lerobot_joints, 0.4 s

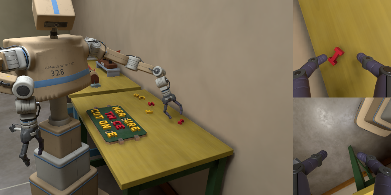R joints 103 61 -116 116 -74 -2 34, 320 -386 102, 0 0 -100, -33 94 0, 59, tips 0 -38 146, 0 37 146. L joints 57 46 -53 54 -52 -22 113, 569 470 46, 49 1 -87, -70 -59 -41, 59, tips 0 38 146, 0 -38 147. Torso joints 588. Base. Camera 1115 -857 701, -47 81 -36, 85 52 5
{"right_j1.pos": 102.7, "right_j2.pos": 61.4, "right_j3.pos": -116.1, "right_j4.pos": 116.3, "right_j5.pos": -73.6, "right_j6.pos": -1.5, "right_j7.pos": 34.1, "right_grip.pos": 47, "right_thumb_x.pos": 0.0, "right_thumb_y.pos": -37.9, "right_thumb_z.pos": 145.8, "right_index_x.pos": 0.0, "right_index_y.pos": 37.4, "right_index_z.pos": 146.4, "left_j1.pos": 56.6, "left_j2.pos": 45.6, "left_j3.pos": -53.0, "left_j4.pos": 53.8, "left_j5.pos": -52.4, "left_j6.pos": -21.8, "left_j7.pos": 112.5, "left_grip.pos": 47, "left_thumb_x.pos": 0.0, "left_thumb_y.pos": 37.7, "left_thumb_z.pos": 146.1, "left_index_x.pos": 0.0, "left_index_y.pos": -37.8, "left_index_z.pos": 146.5, "t1.pos": 588.4, "forward.pos": 0.0, "left.pos": 0.0, "turn_left.pos": 0.0}

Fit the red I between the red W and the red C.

{"right_j1.pos": 102.7, "right_j2.pos": 61.4, "right_j3.pos": -116.1, "right_j4.pos": 116.3, "right_j5.pos": -73.6, "right_j6.pos": -1.5, "right_j7.pos": 34.0, "right_grip.pos": 47, "right_thumb_x.pos": 0.0, "right_thumb_y.pos": -38.1, "right_thumb_z.pos": 145.8, "right_index_x.pos": 0.0, "right_index_y.pos": 38.3, "right_index_z.pos": 146.5, "left_j1.pos": 55.5, "left_j2.pos": 39.2, "left_j3.pos": -39.1, "left_j4.pos": 36.5, "left_j5.pos": -46.9, "left_j6.pos": -21.8, "left_j7.pos": 134.2, "left_grip.pos": 47, "left_thumb_x.pos": 0.0, "left_thumb_y.pos": 38.0, "left_thumb_z.pos": 146.1, "left_index_x.pos": 0.0, "left_index_y.pos": -37.7, "left_index_z.pos": 146.5, "t1.pos": 588.4, "forward.pos": 0.0, "left.pos": 0.0, "turn_left.pos": 0.0}
